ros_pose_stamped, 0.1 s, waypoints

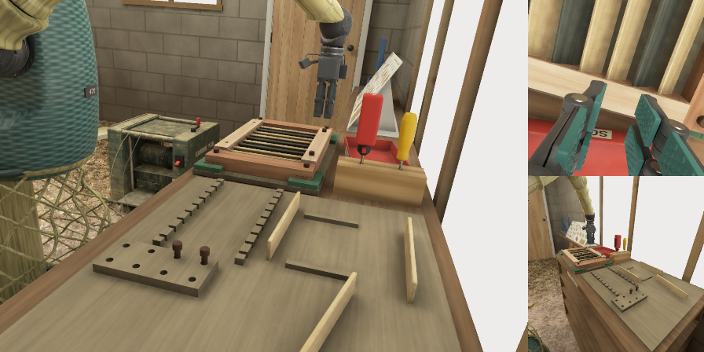R 818 121 133, -1 0 -100, 21 98 0, 30. Base. Camera 693 -976 344, -3 93 -36, 100 6 7
pose: {position: {x: 0.8181, y: 0.1208, z: 0.1328}, orientation: {x: -0.106, y: -0.994, z: 0.000, w: 0.004}}
gripper: {position: 0.0297}
base: {forward: 0.0000, left: 0.0000, turn_left: 0.000}

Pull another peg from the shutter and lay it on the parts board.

pose: {position: {x: 0.8263, y: 0.1458, z: 0.1278}, orientation: {x: -0.103, y: -0.995, z: -0.002, w: -0.001}}
base: {forward: -0.0001, left: 0.0000, turn_left: -0.001}
